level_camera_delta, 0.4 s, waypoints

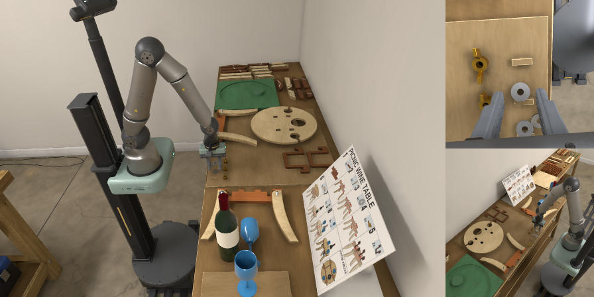R -105 881 985, 0 100 0, -100 0 0, 36. Base. Camera 929, -5 62 78, 100 8 0

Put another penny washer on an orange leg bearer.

R499507498501511499500 B500500500
